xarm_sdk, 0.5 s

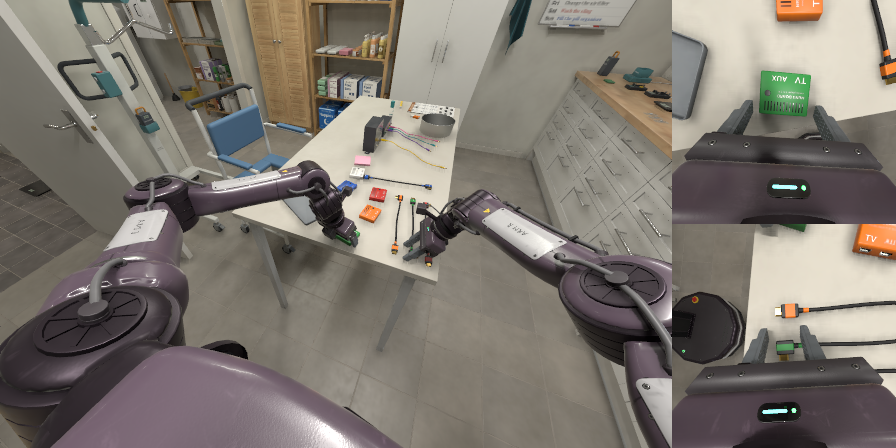R 621 78 21, -15 48 -86, 96 29 0, 45. L 565 281 25, 37 -5 -93, -13 -99 0, 88. Camera 127 44 590, 60 36 -71, 51 -86 0
right.set_servo_cartesian([621.4, 78.3, 20.6, -179.9, -30.2, 107.1])
right.set_gripper_position(348)
left.set_servo_cartesian([565.2, 280.6, 25.2, 179.9, -21.8, -7.2])
left.set_gripper_position(680)

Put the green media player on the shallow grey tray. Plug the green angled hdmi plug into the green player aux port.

right.set_servo_cartesian([622.5, 77.4, 15.2, -180.1, -30.1, 107.0])
left.set_servo_cartesian([564.9, 281.4, 17.8, 179.9, -21.9, -7.2])
